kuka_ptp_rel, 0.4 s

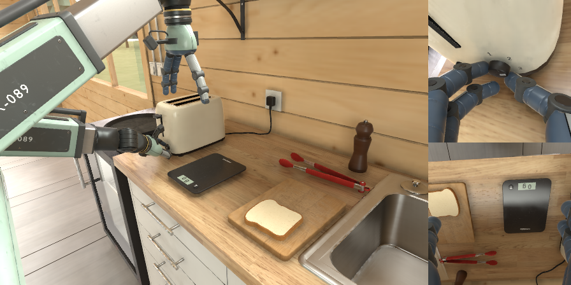R joints -17 115 150 0 -115 -73, 544 -23 312, 0 0 -100, 0 100 0, 126, tips 0 -75 146, 12 74 147, -12 74 147. L joints 1 69 11 -64 -31 136, 628 288 33, 72 47 -52, 23 -86 -46, 9, tips 0 14 145, 12 -19 147, -12 -7 144. Torso joints 715. Camera 200 -555 451, 57 72 -40, 77 -64 -6

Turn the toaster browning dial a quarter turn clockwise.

L: PTP_REL {A1 -2.97, A2 -3.00, A3 11.9, A4 -14.84, A5 -6.60, A6 7.07}
L: GRIP(0.0)
L: SET_thumb({thumb_x 0.0, thumb_y 2.2, thumb_z 0.9})
L: SET_index({index_x 0.0, index_y -2.1, index_z 0.7})
L: SET_middle({middle_x 0.0, middle_y -1.2, middle_z 0.5})
